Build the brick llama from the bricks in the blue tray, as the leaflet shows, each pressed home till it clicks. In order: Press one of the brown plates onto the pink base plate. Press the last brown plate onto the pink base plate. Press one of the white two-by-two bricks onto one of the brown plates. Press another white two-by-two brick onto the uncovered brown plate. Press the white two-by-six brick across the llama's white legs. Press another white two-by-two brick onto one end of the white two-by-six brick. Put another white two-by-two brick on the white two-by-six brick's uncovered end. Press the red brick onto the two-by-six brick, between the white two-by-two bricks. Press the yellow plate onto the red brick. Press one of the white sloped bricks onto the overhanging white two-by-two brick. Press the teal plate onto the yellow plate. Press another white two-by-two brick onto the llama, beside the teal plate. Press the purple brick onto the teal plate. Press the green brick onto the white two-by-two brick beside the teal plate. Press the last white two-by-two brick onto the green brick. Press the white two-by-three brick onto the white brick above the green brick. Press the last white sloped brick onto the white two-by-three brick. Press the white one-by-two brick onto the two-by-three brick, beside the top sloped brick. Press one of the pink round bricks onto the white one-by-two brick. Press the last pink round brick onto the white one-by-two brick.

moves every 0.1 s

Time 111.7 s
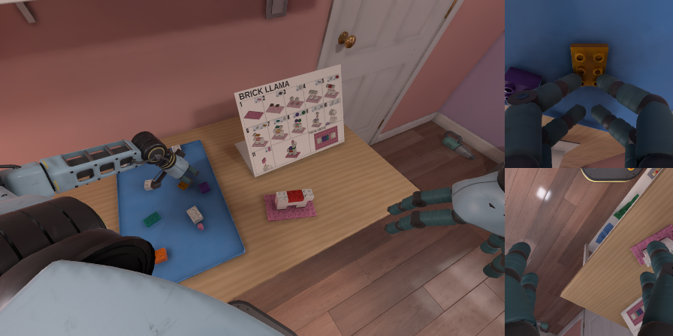C552 R571580279500600500412500548112t519434631i519566631m481566631r481434631e619541222 L442653361519594528418500557014t518515631i519485631m481490629r481509629e390573288

L500487498t500493498i500510497m500505499r500495499
L503475498500501500500i500511496m500504499r500496499
L522467493500506501500t500492497i500513495m500505498r500495498
L544465488499511501500t500491496i500514494m500506497r500494497e504477523
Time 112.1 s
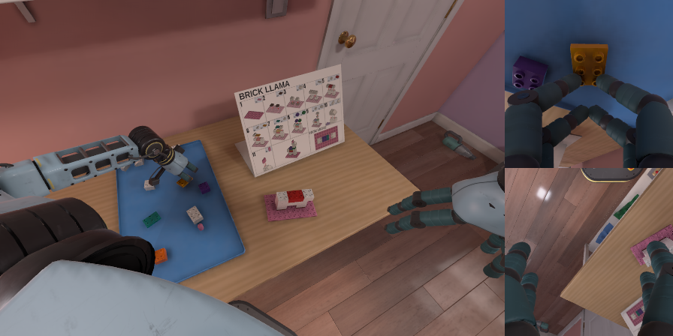C552 R571580279500600500412500548112t519434631i519566631m481566631r481434631e619540221 L444646361520594528419500558013t518515631i519485631m481493628r481507628e389571287

L556472485499514501500t500490496i500516494m500507497r500493497e510477533
L557480484499515501500i500517493m500508496r500492496e514498527
L557486484499515501500t500489496i500518492m500509496r500491496e519527517
L565487482499517500500t500488495i500520491m500510495r500490495
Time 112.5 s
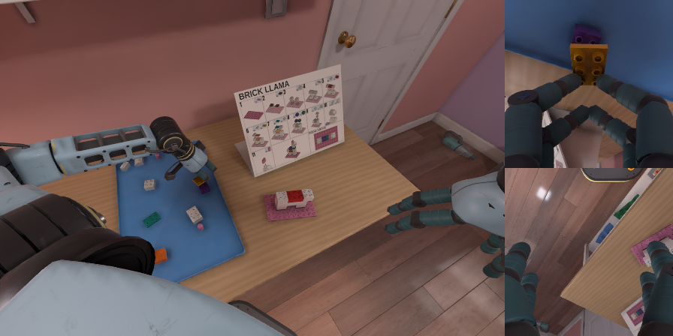C552 R571580279500600500412500548112t519434631i519566631m481566631r481434631e619540221 L463639356522595523429499570013t518514631i519485631m481494628r481506628e392569296

L575486480499519500500t500487495i500521491m500511495r500489495
L582484478499521500500t500486494i500522490m500512494r500488494
L583483478500522499500t500488495i500519491m500509495r500491495e556542527
L583483478501522499500e559532527
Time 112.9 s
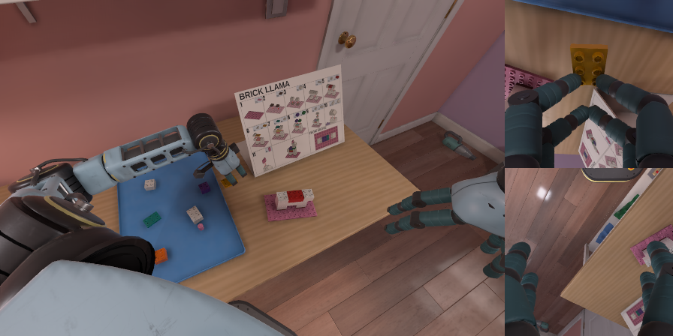C552 R571580279500600500412500548112t519434631i519566631m481566631r481434631e619540222 L489635349526595516447500585013t518514630i519485631m481494628r481506628e408587303

L581483477501521499500t501487494i500521490m500511494r500489494
L580484477501521498500t501488495i500519491m500509495r500491495
L578484477501521498500t500487494i500521490m500511494r500489494
L576486478501520497500t500484493i500525487m500515492r500485492
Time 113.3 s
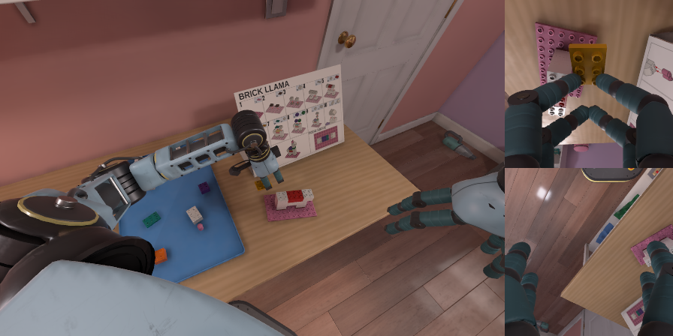C552 R571580279500600500412500548112t519434631i519566631m481566631r481434631e619540221 L516630341530595510469500595013t519514630i519485631m481494628r481506628e429595311

L569491480501518497500t500482491i500529484m500518489r500482489
L550501485501513498500t500480491i500531483m500520488r500480488
L529510490500508498500t500479490i500532482m500521487r500479487
L511510495t500479489i500533480m500521486r500478486
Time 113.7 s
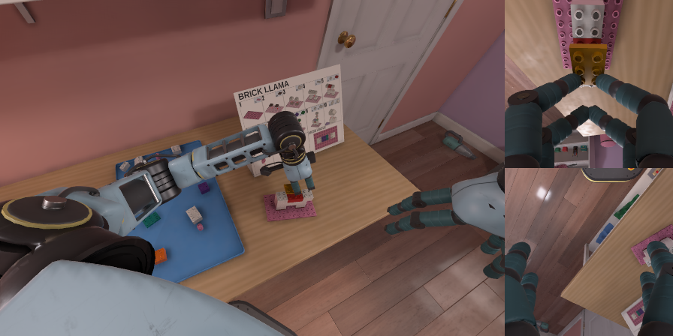C552 R571580279500600500412500548112t519434631i519566631m481566631r481434631e618540221 L535629336533594505487500599013t518514630i519485631m481495627r481505628e445596314

Lt500478489i500534479m500522485r500477485
hold
L499501500t500484493i500526487m500514492r500485492
Lt500488495i500520491m500508496r500491495
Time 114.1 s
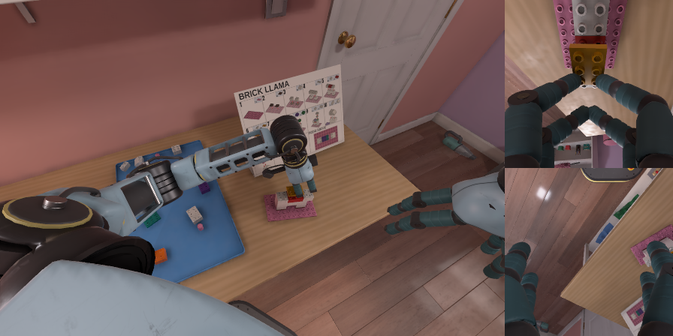C552 R571580279500600500412500548112t519434631i519566631m481566631r481434631e619540221 L536631336534594504488500599013t518514630i519485631m481495627r481505628e446597313

hold
L500503500499500498500
L500508501498501495500r500491495
L500511501497501494500
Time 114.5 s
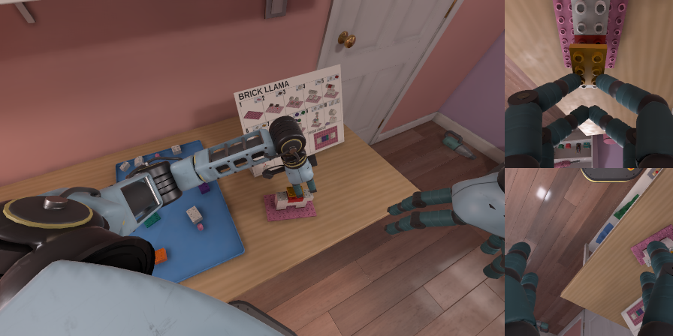C552 R571580279500600500412500548112t519434631i519566631m481566631r481434631e619540221 L536631336535593504488501599013t518514630i519485631m481494628r481506628e445597313

L500510501
L500507501
L500505501
L501503500
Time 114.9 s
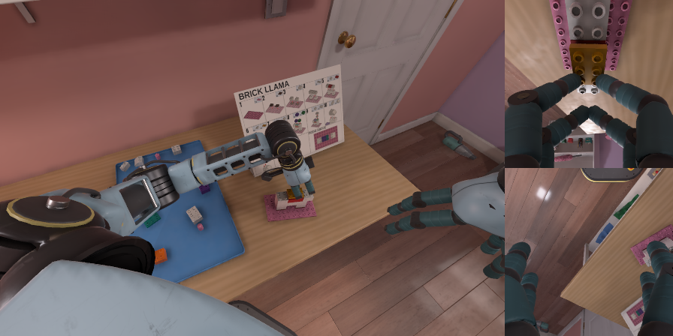C552 R571580279500600500412500548112t519434631i519566631m481566631r481434631e619540221 L537635336539592501489504599013t518514630i519485631m481494628r481506628e444598312

L501501498
Lt500487495i500522490m500511495r500489495
L501501499t500484493i500525487m500515492r500485492
Lt500482491i500529484m500518489r500482489
L501502498t500479490i500532481m500521487r500478486
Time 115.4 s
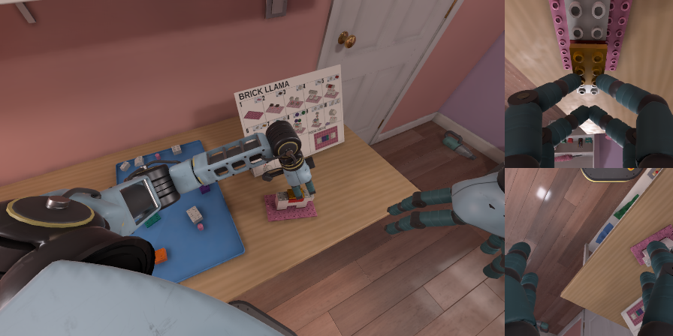C552 R571580279500600500412500548112t519434631i519566631m481566631r481434631e619541222 L537635337539592501488504599013t518514630i519485631m481495627r481505628e445598312

L501505498t500477488i500536478m500524484r500475483
L501508499t500474486i500538474m500527481r500473480
L501513499
L503518499
L503520499
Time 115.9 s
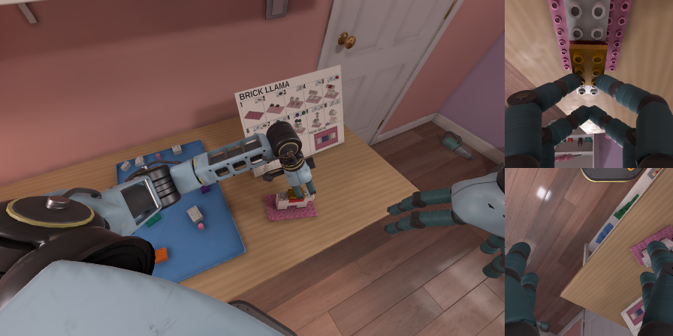C552 R571580279500600500412500548112t519434631i519566631m481566631r481434631e620541223 L538636337540592502488503599013t518514630i519485631m481495627r481505627e446599313

L503520499
L501501502500500500500
hold
hold
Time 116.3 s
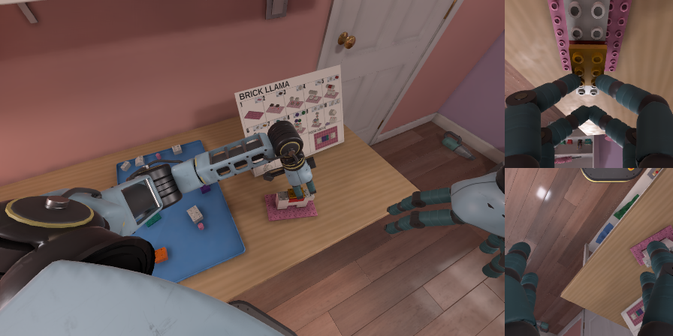C552 R571580279500600500412500548112t519434631i519566631m481566631r481434631e619541222 L538635337539592502488503599013t518514630i519484631m481495627r481505627e446598313

hold
hold
hold
L499500499
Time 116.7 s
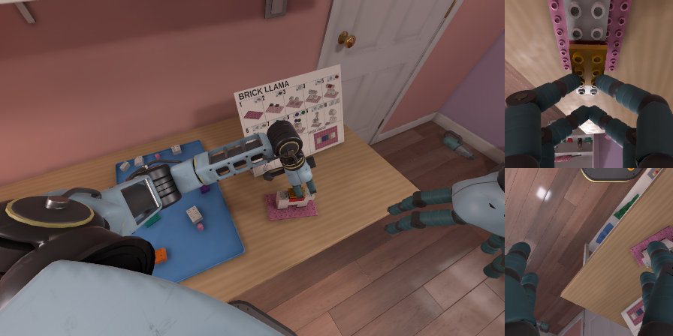C552 R571580279500600500412500548112t519434631i519566631m481566631r481434631e619540222 L538635337540592502488503599013t518514630i519484631m481495627r481505627e445598312

L499499499
L499497499
L499495499t500477489i500536479m500524484r500476484
L499494499t500483492i500529485m500516490r500483490
Lt500489496i500520492m500508496r500491496
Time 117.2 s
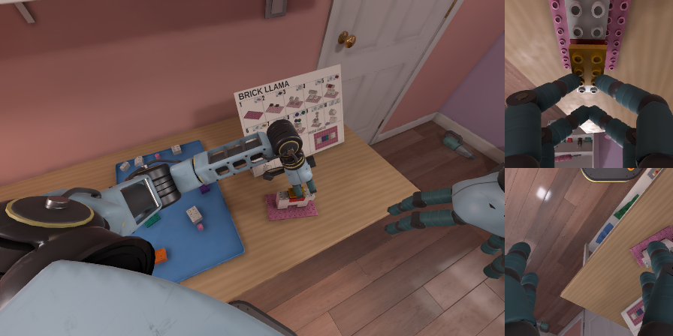C552 R571580279500600500412500548112t519434631i519566631m481566631r481434631e619540221 L538634337540592502488503599013t518514630i519484631m481495627r481505628e445598312

hold
hold
hold
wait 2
L498500499
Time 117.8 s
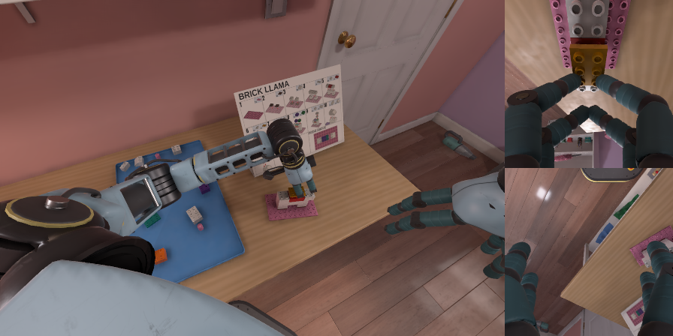C552 R571580279500600500412500548112t519434631i519566631m481566631r481434631e619540221 L538634337540592502488503599013t518514630i519485631m481494628r481506628e445598312

hold
hold
hold
L498501498
L497503498501500501500
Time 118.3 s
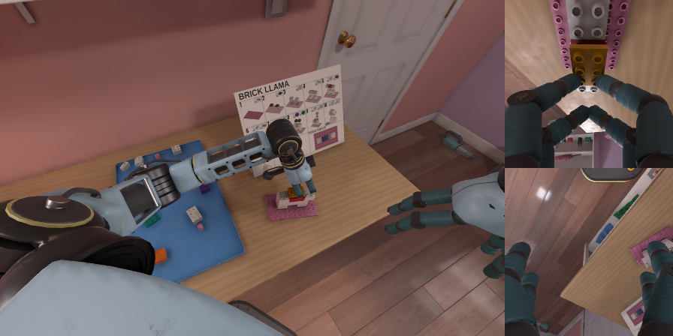C552 R571580279500600500412500548112t519434631i519566631m481566631r481434631e619540221 L537634337540592502488503599013t518514630i519485631m481494628r481506628e444598312

L497504498
hold
L500503499
L500502500
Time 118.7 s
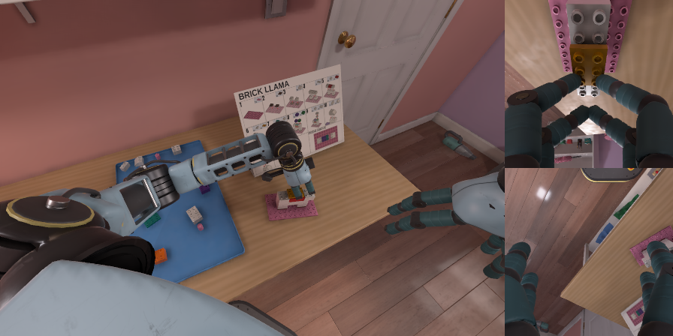C552 R571580279500600500412500548112t519434631i519566631m481566631r481434631e619540221 L537635337539592503488502599013t518514630i519485631m481494628r481506628e444598312

L501502499
L501502498t500485494i500524489m500513493r500487493
L501502499t500483492i500527486m500516490r500483490
L501503500t500480491i500531483m500520488r500480487
Lt501478489i500534480m500523485r500477485
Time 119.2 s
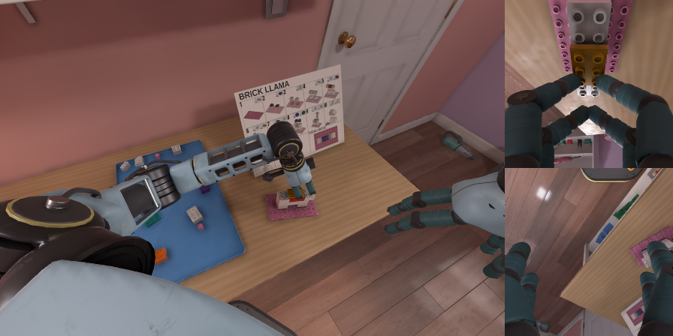C552 R571580279500600500412500548112t519434631i519566631m481566631r481434631e619541222 L537635337539592502488502599013t518514630i519485631m481495627r481505628e445598312

L501504498t501476487i500537476m500525482r500474481
L501507499t500474486i500538475m500527481r500473480
L501511499
L502516500
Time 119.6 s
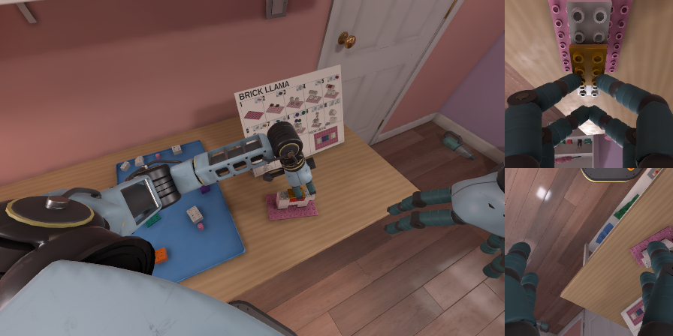C552 R571580279500600500412500548112t519434631i519566631m481566631r481434631e619541222 L538635337539592503488502599013t518514630i519485631m481495627r481505628e445598312

L504521500
L504522500
L501501502
L502502503
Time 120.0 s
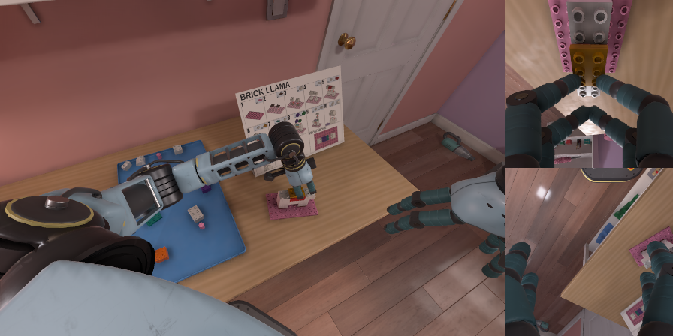C552 R571580279500600500412500548112t519434631i519566631m481566631r481434631e620541223 L539636338538592503488502599013t518514630i519485630m481495627r481505628e447598314

L502502503500500500500
hold
hold
hold
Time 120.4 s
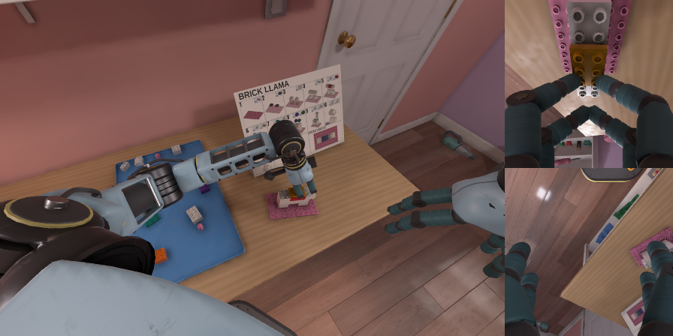C552 R571580279500600500412500548112t519434631i519566631m481566631r481434631e619540222 L538635338538593503488502599013t518514630i519484631m481495627r481505628e446598312

L499501499m500526481r500474480
L499500499m500525481r500475480
L500499499m500524481
L500499499500500499500t501475487m500525481r500475481
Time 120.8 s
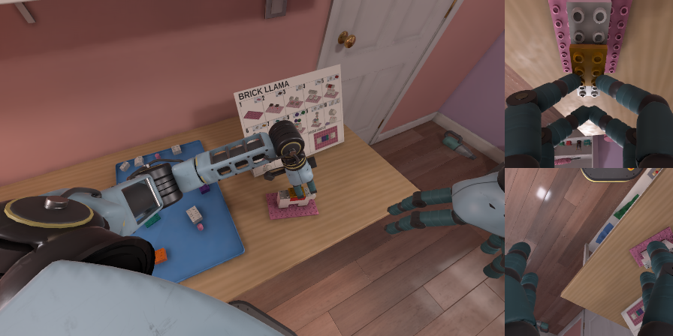C552 R571580279500600500412500548112t519434631i519566631m481566631r481434631e619540221 L538635337538593503488502599013t518514630i519484631m481495627r481505627e446598312

hold
L499498500499500499500t501480491i500533482m500519488r500481488
L499496500t500486494i500524489m500511494r500488494
L499495500t500489496i500520492m500507497r500492497
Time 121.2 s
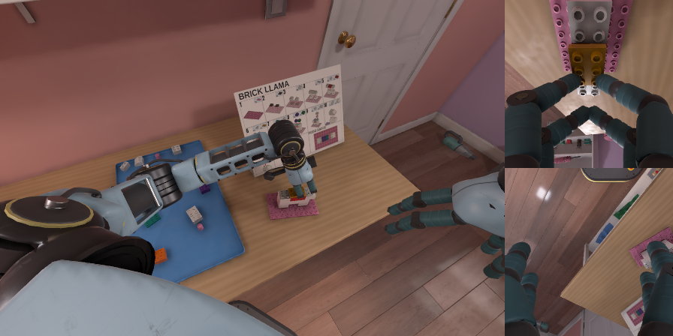C552 R571580279500600500412500548112t519434631i519566631m481566631r481434631e619540221 L538635337539592502488503599013t519514630i519484631m481495627r481505627e446598312

L499494499r500492496
Lm500509497r500491496
L499497499
hold
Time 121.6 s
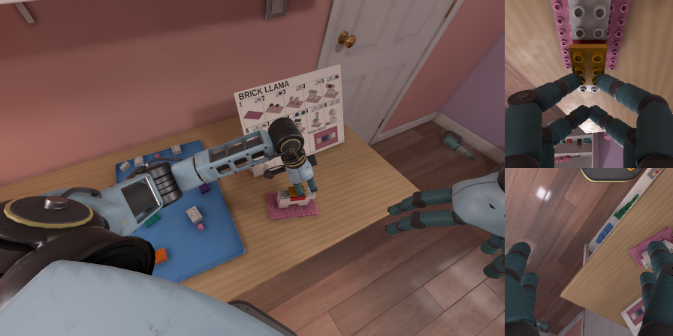C552 R571580279500600500412500548112t519434631i519566631m481566631r481434631e619540221 L538633337539592502488503599013t519514630i519485631m481495628r481506628e446597312

hold
hold
L500501499501501499500
L500503499
L500504499501501499500
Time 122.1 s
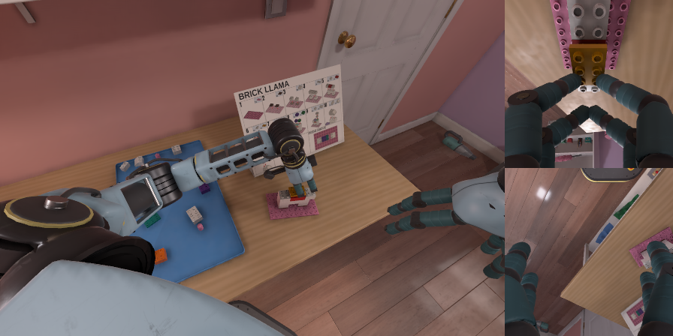C552 R571580279500600500412500548112t519434631i519566631m481566631r481434631e619540221 L538634337539592502489502599013t519514630i519485631m481495628r481506628e445598312

L500504499
L500503500
L500502501
L501501499
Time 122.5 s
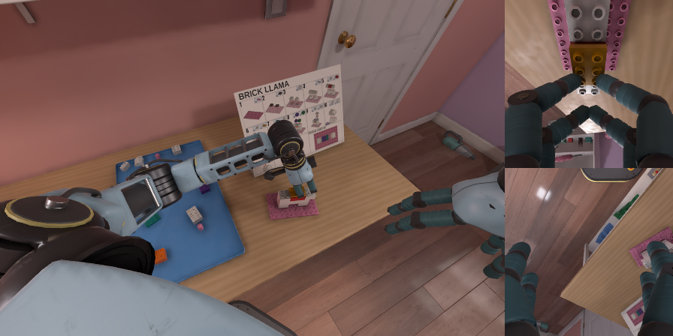C552 R571580279500600500412500548112t519434631i519566631m481566631r481434631e619540221 L539635338540592502489502599013t519514630i519485631m481495628r481506628e445598312

L501500498
L500500497
L499500498
L499500500
L500500501
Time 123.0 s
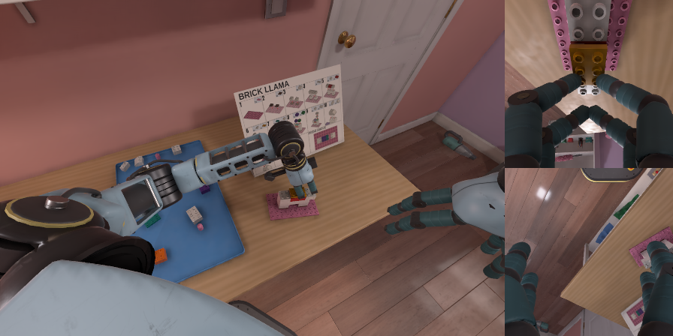C552 R571580279500600500412500548112t519434631i519566631m481566631r481434631e619540221 L539635337540592503489502599013t519515630i519485631m481495628r481506628e446598312

L499500501
L498500500
L499500499
L501500499
L500500498
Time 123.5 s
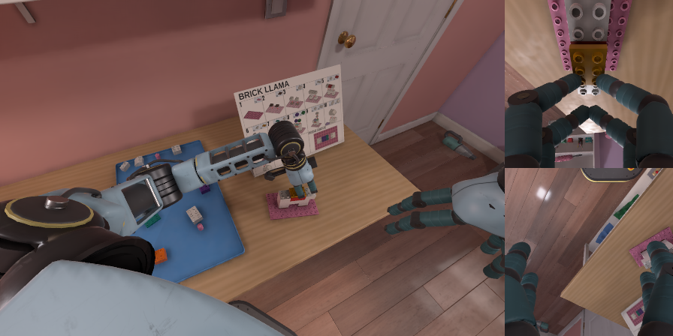C552 R571580279500600500412500548112t519434631i519566631m481566631r481434631e619540221 L539635337540592502489502599013t519515630i519485631m481495628r481506628e446598312

hold
L499500499
L499501501
L500504501
L501508500t500487495i500521490m500511494r500488494
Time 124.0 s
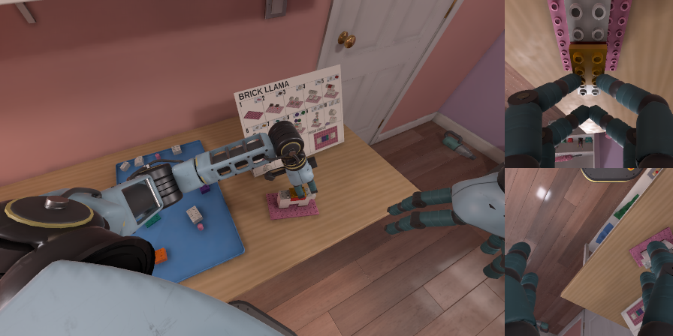C552 R571580279500600500412500548112t519434631i519566631m481566631r481434631e619540222 L539635338540592502489502599013t519514630i519485631m481495628r481506628e446598312

L502513500t500484493i500525487m500514491r500484491
L503517500t500481492i500529485m500518489r500481489
L503517500t500479490i500532482m500521486r500478486
Lt500477489i500536479m500523484r500475483
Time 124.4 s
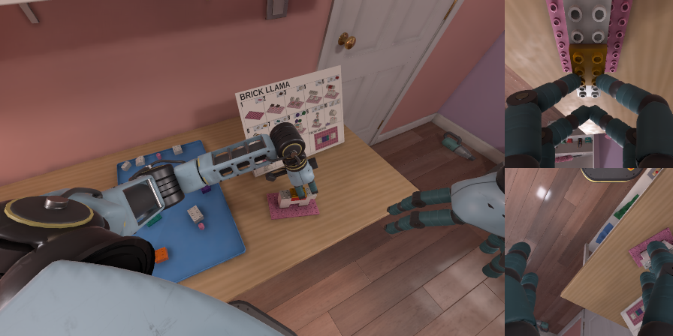C552 R571580279500600500412500548112t519434631i519566631m481566631r481434631e620541223 L540637339539592503489502599013t518514630i519485631m481495628r481506628e448598313

Lt500475486i500538475m500526480r500472480
Lm500526481
hold
L503515500500501499500
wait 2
L501507500500500499500t500477489i500535479m500523484r500476483
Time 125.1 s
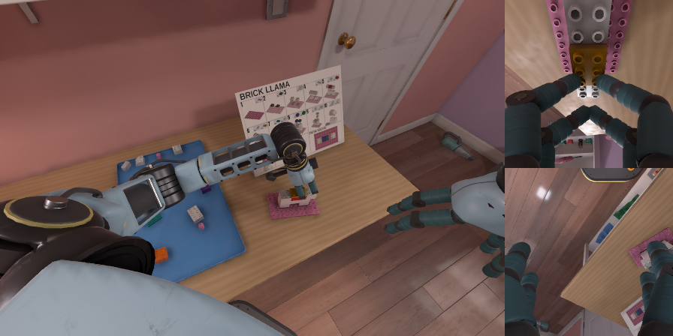C552 R571580279500600500412500548112t519434631i519566631m481566631r481434631e620541223 L540637339539592503489502599013t519515629i519485630m481496627r481505628e448598313

L500501500t500488496i500521491m500509495r500490494
L499499499t500501500i500502499m500490502r500508501
L499497499t500507502i500493501m500483504r500516504
L495487499501502500500t500517501i500483500m500476503r500523503
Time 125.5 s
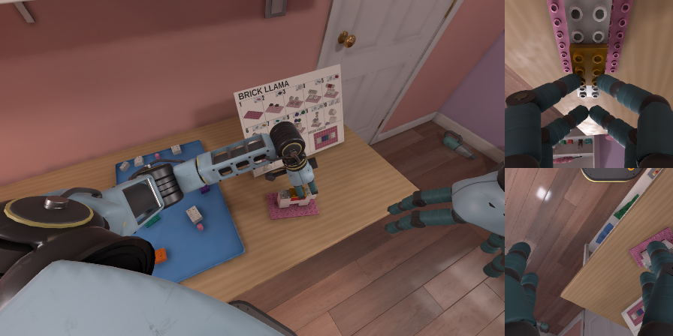C552 R571580279500600500412500548112t519434631i519566631m481566631r481434631e619540221 L539636338539592502489502599015t518515630i519484630m481489629r481511629e446598312

L488477501503506501500t500520501i500481500
L467478506507518505500t500511500i500489500
L444488511512531509500t500502500i500497500m500495500
L426498515514541513500t500497500
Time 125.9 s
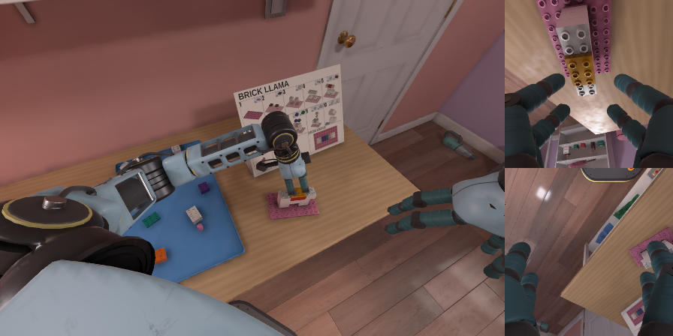C552 R571580279500600500412500548112t519434631i519566631m481566631r481434631e619540221 L530630339535594503506494600047t518532631i519469631m481471631r481529631e439594315

L417505517514545514500
L414508518512546515500i500501500
L413509519511546515500
L412509519509546516500
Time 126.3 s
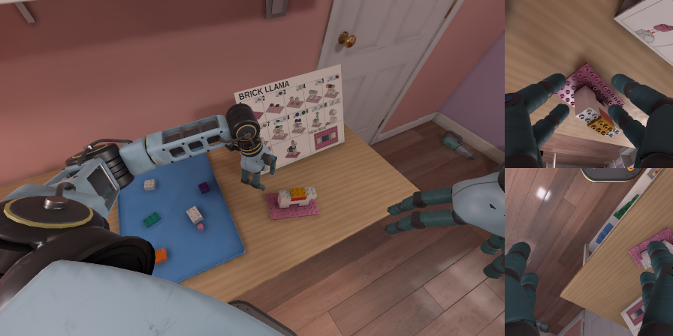C552 R571580279500600500412500548112t519434631i519566631m481566631r481434631e619540221 L502632345521598504557485581044t518530631i519470631m481471631r481530631e420584314

L411509519507546516500
L411509520505547516500
L410508521503547516500
L410507522502547515500
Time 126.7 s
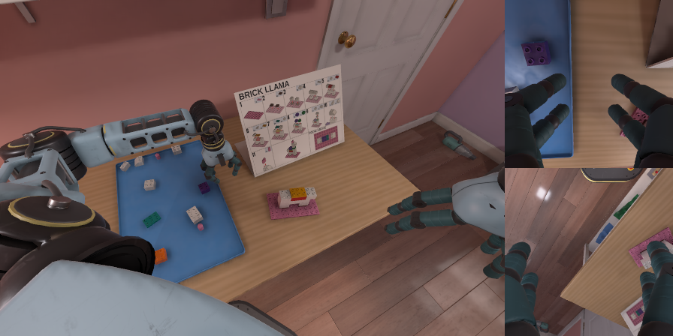C552 R571580279500600500412500548112t519434631i519566631m481566631r481434631e619540221 L475635352507600504589492544043t518530631i519470631m481471631r481530631e405572310

L410506523500547515500
L410506524498547515500
L410505525497547516500
L410505526495547516500
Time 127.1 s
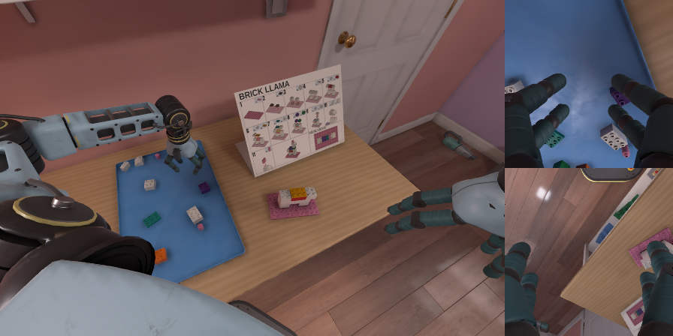C552 R571580279500600500412500548112t519434631i519566631m481566631r481434631e619541221 L441638361490599504598510483043t518530631i519470631m481471631r481530631e397562305

L411504527494546516500
L412504528492545516500
L413503528490544516500
L416504528488543515500
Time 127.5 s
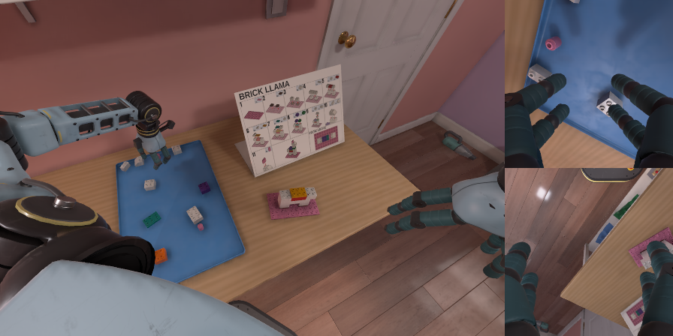C552 R571580279500600500412500548112t519434631i519566631m481566631r481434631e619541221 L410639371475597504573522435043t518530631i519470631m481471631r481530631e395559303

L423506526488539514500
L441510520490530511500
L463514513493520508500
L482512506497511505500
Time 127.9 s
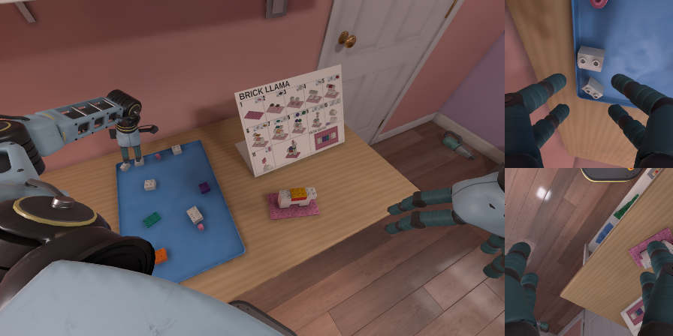C552 R571580279500600500412500548112t519434631i519566631m481566631r481434631e619540221 L388642378464593503540518410043t518530631i519470631m481471631r481530631e398564305

hold
hold
hold
hold
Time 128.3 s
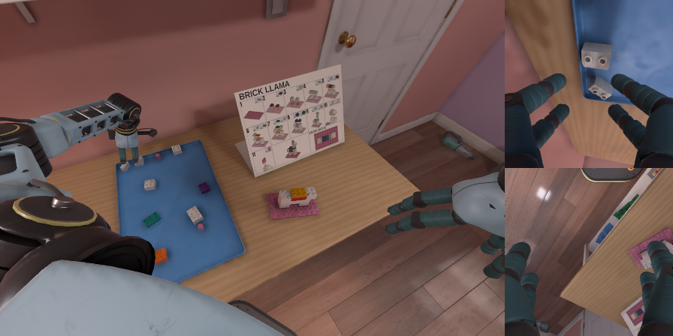C552 R571580279500600500412500548112t519434631i519566631m481566631r481434631e619541221 L386644379462593504536519409043t518530631i519470631m481471631r481530631e399565306

hold
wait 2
L502498499
hold
hold
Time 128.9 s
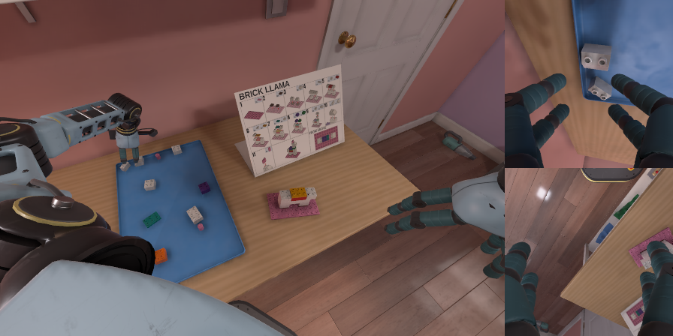C552 R571580279500600500412500548112t519434631i519566631m481566631r481434631e619541221 L386644379462592504536519409043t518530631i519470631m481471631r481530631e399565306

L501499498
hold
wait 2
L502506498500501500500
L503514498500502501500
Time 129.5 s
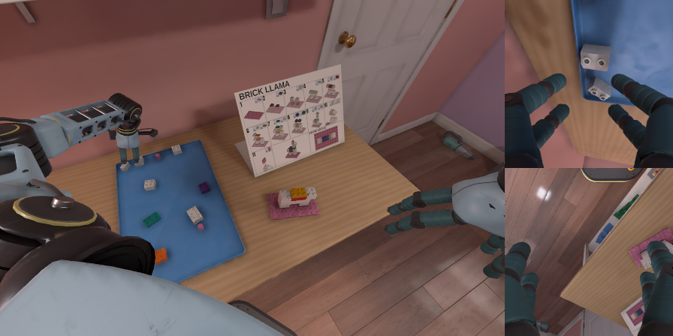C552 R571580279500600500412500548112t519434631i519566631m481566631r481434631e619541221 L386644379462592504536519409043t518530631i519470631m481471631r481530631e399565306

L503520498
L502520498
L501515499
L501510498t500494500i500505500m500505500r500494500
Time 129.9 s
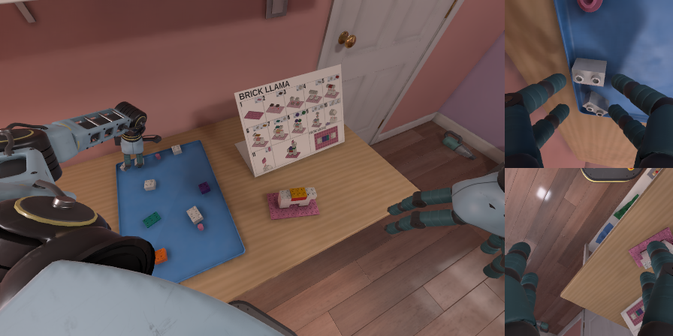C552 R571580279500600500412500548112t519434631i519566631m481566631r481434631e619540221 L387651379462592504534519408043t518530631i519470631m481471631r481530631e401569307

Lt500497500i500503500m500503500r500497500
Lt500489497i500517496m500517496r500483496
Lt500480493i500531488m500531488r500469488
Lt500473489i500539480m500539480r500461480
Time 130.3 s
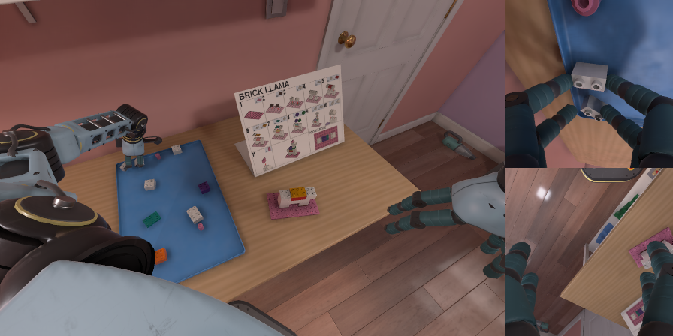C552 R571580279500600500412500548112t519434631i519566631m481566631r481434631e619541221 L387653379462592505534519408027t518522629i519478630m481485628r481515628e401569307

Lt500480493i500531486m500524488r500476488
L500497499t500477491i500535482m500517491r500483491
L500486499i500536482
L504473497501498499500t500477491i500537481m500518490r500482490
